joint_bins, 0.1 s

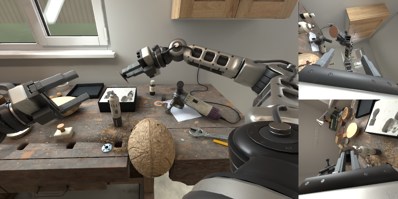R joints 69 90 -58 104 -53 43 21, 495 -354 271, 71 56 -42, 4 -63 -77, 16. L joints 51 2 -40 81 -61 51 4, 457 -159 290, -13 -97 21, -36 24 90, 84. Torso joints 408. Camera 101 -65 444, 59 -62 -52, -73 -69 0

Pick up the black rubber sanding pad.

125 127 124 132 169 124 86 0 130 123 126 123 127 124 132 195 128
